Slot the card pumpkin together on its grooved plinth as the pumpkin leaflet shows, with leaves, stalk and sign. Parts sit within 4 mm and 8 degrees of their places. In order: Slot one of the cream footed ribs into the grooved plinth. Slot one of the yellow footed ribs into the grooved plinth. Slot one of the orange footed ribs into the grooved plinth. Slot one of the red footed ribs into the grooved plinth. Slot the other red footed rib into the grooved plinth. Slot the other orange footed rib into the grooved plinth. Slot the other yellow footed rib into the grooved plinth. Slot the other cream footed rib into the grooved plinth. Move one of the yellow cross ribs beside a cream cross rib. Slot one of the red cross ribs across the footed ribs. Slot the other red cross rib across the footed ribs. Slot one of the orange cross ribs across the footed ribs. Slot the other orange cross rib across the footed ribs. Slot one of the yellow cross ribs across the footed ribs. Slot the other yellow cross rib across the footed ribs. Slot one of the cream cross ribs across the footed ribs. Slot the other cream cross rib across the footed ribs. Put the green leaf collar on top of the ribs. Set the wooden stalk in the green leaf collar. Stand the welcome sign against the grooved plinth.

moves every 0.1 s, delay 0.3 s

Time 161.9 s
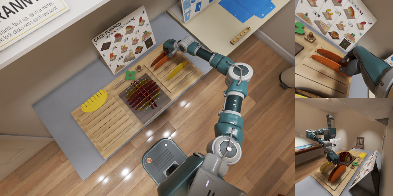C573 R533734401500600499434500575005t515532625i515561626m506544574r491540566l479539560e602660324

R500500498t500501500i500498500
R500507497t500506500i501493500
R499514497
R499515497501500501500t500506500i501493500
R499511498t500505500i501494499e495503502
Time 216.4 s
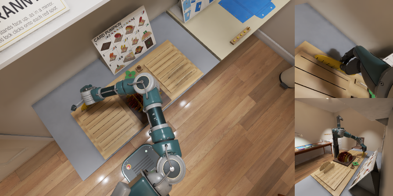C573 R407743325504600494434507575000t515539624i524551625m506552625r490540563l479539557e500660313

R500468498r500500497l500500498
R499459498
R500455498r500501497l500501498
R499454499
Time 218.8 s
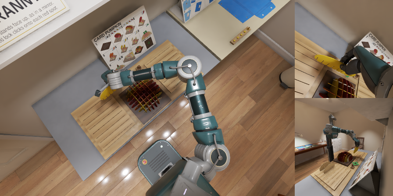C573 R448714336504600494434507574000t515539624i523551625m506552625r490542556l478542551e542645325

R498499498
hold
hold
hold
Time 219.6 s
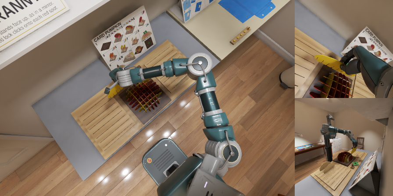C573 R457714339505600495434507575000t515539624i523551625m506552625r490542556l478542551e554645328

R509498502
R520496506
R534494512
R542493516499500499500
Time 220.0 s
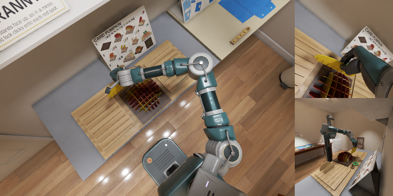C573 R457714339505600495434507574000t515539624i523551625m506552625r490542556l478542551e554644328

R548492518e545495501
R550493518
R552493518500500499500
R553494518499500498500
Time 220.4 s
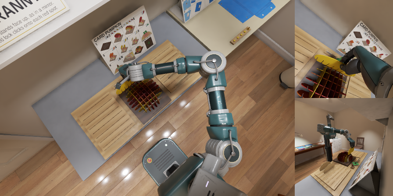C573 R472711345505600494434508575000t515539624i523551625m506552625r490542556l478542551e566644330

R553495518
R552497517499501498500e544503489
R553499517e544502486
R552501516
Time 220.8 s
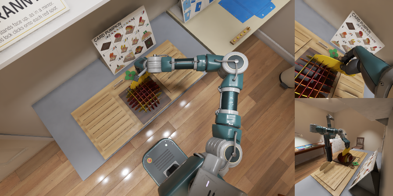C573 R494709353506600493434509574000t515539624i523551625m506552625r490542556l478542551e587644328

R553504517500500499500
R552505517499500498500
R552507517
R551508517
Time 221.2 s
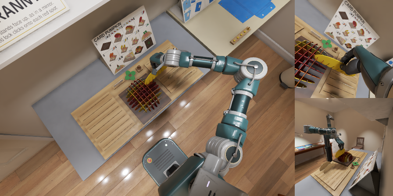C573 R515709361507599493435510575000t515539624i523551625m506552625r490542556l478542551e605645323

R552508518500500499500
R550508518
R543511516
R534514512500501499500
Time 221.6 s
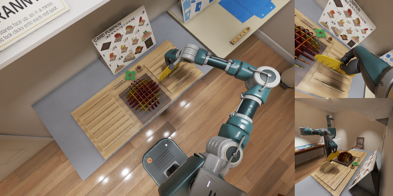C573 R537712369509599492435512575000t515539624i523551625m506552625r490542556l478542551e619650315

R519515506
R507516501
R501511499
hold
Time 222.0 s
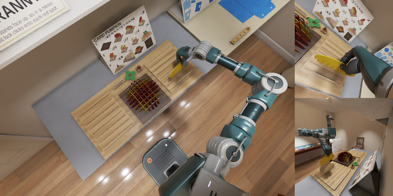C573 R553717376510599492435513575000t515539624i523551625m506552625r490542556l478542551e627653309

hold
hold
hold
R500503498502500502500
R500507499504501504500
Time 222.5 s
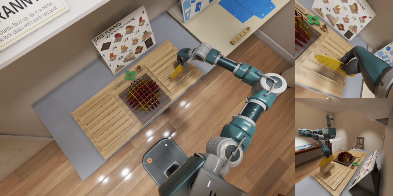C573 R554721376510599492435513575000t515539624i523551625m506552625r490542556l478542551e627653309

R501512498506501506500
R499514499506502506500
R498521500
R496526503500501500500
R495528504498500498500
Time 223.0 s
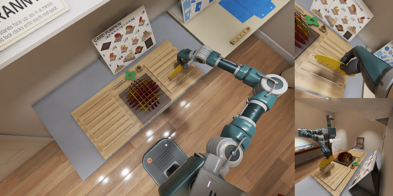C573 R554724377505600496436506576000t515539624i523551625m506552625r490542556l478542551e629654307

R495525504497500497500e482499516
R496519503496500496500e483497515
R496512502497500497500
R497506500498500498500
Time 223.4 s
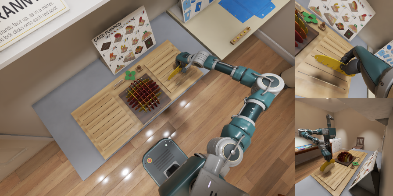C573 R553734378504600497437504577000t515539624i523551625m506552625r490542556l478542551e626655310

hold
hold
hold
Rt501510496i499495498m500496498r500501500
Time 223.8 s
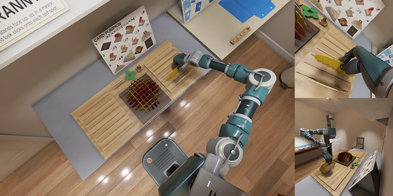C573 R551740379508599493437510577000t515539624i523551625m506552625r490542556l478542551e620654315

Rt500503499i500498499m500499499
Rt500499500i500501500m500501500r500499500
Rt500499500i500502500r500499500
Rt500498500i500502500m500502500
Rt500498500i500503500m500503500
Rt500494500i500507500m500507500r500500501l500499501
Ri500508500m500507500r500499502l500499504
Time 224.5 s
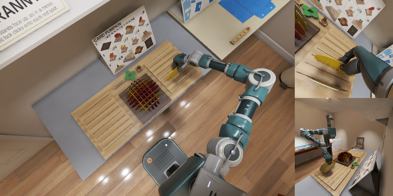C573 R551740379508599492437511577000t515538624i524553625m506553625r490542556l478542551e620654315

Rt501497500r500499506l500499503
Rr500499504l501499506
R500498499r500500503l501499504
R500492499r500500502l501499504
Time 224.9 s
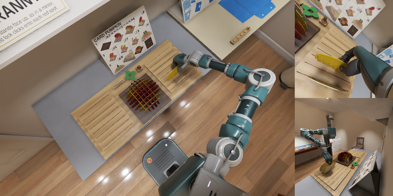C573 R551741379508599492437511577011t514533624i524559625m506559625r490541557l478541552e620654315

R500483499t500499500r500500502
R499472498r500500502
R499465498r500500502l500500501
R500464498r500500502
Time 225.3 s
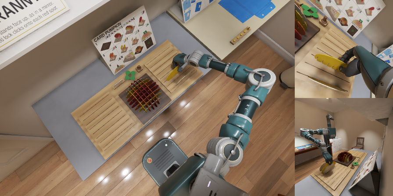C573 R551740379508599493437511577014t515532624i524562625m506562625r490540562l479539558e620654314

R499468499r500500502
R499480499
hold
R500499498
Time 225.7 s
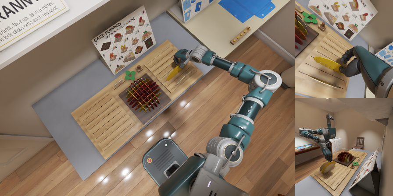C573 R551727379508599493437511577015t515531624i524562625m506562625r490540565l478539559e624653312

hold
hold
Rt500496502i500506502m500497498
Rt499483503i498521503m499486486
Rt500468501i497533501m499480467
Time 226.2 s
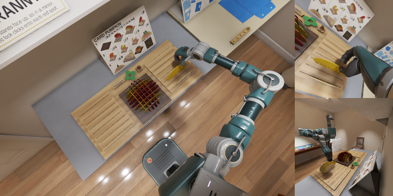C573 R551722379508599493437511577015t515531624i524562625m506562625r490540566l478539560e625653311

Rt500463498i494535497m500488459
Rt501472496i495524495m501497467
Ri494512497m501501482
Rm501500492
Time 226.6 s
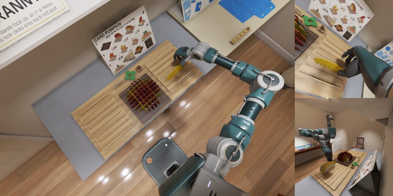C573 R551722379508599493437511577041t515510627i522588628m505544601r490540566l478539560e625653311

hold
Rm500500499
hold
hold
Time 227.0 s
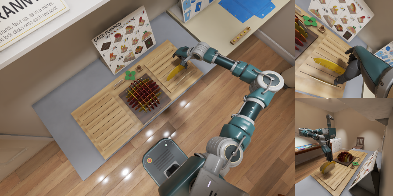C573 R551722379508599493437511577071t515489623i515605624m506544575r490540566l478539560e625653311

R499501499t500509502i500490502
R499503500500499501500t500515502i500484502
R499505501t500517501i500483501
R499505502500499501500t499512500i500487500
R499505501t499510500i500488500
R499505501500499500500t500512500i500487500
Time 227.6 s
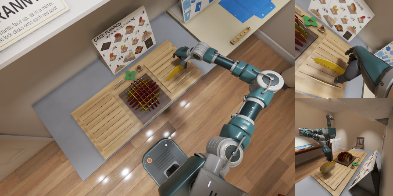C573 R551723380508599493436511576060t515495624i515596625m506544574r490540566l478539560e624653312

R499505500500499500500t500513500i500488500
R498505501500499501500t500510500i500488500
R498505500t500509500i500489500
R499505500t500509500i500490500
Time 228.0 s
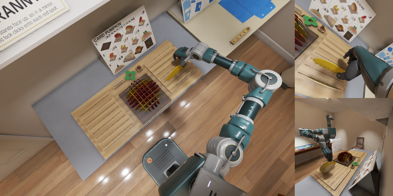C573 R551725381507599492435510576036t515511625i515579625m506544574r490540566l478539560e623653312

R500505499501499500500t500510500i500495500
R500505498t500502499i500497499
R500505498t501506498i501492498m500500498r500500499l500500499
R500505498t500500499i500501500m500499500r500500501l501500500
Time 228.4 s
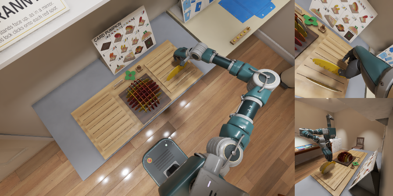C573 R550728382506600492435510575016t515523625i515566625m506544574r490540566l478539560e622653313

Rt500505499i500497499m500500499r500500499l501500499
Rt501509498i501494498m500500497r500500497l501500498
Rt501513497i502489496m500500497r500500497
Rm500500497r500500497l501500497
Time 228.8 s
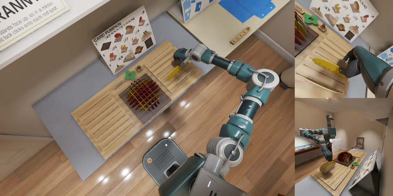C573 R550730382506600493434509574007t515530623i516559624m506544573r490540566l478539559e622654314

Rt499494503i498508503m500500503r500500503l500500502
Rt499494502i498507503m500500503r500500503
Rt499492502i498509503m500500502r500500502
Rt500496501m500500501r500500501
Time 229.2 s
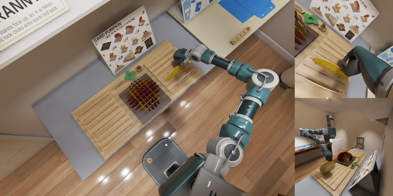C573 R550731382506600493434509574000t516540621i517552621m506543571r490540563l479539557e621654314

R500500498m500500501
R500505497
R500510496
R501515496500501500500
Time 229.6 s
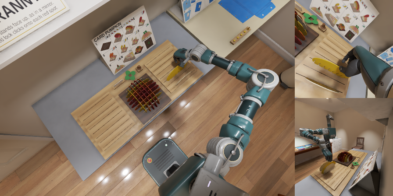C573 R550731382506600493434509574005t515532624i515561625m506543573r490540566l479539559e621654314

R501516496
R501515496e496500503
R501511496e497499504
R501506496
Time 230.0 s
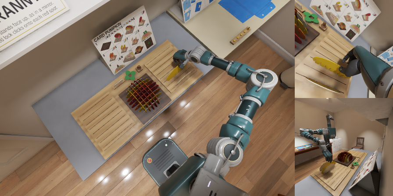C573 R550734381506600493434509575007t515531624i515562625m506543574r490540566l479539559e621654314

hold
hold
hold
hold
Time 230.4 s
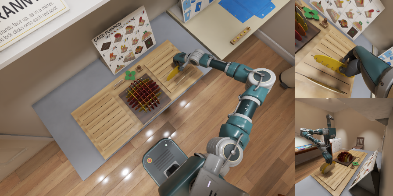C573 R551740380506600493435509575007t515531624i515562625m506543574r490540566l479539559e620654315

hold
hold
R499499498
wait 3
Rt500506500i500496500
hold
Rt500506500i501496500
Rt500505500i501495500
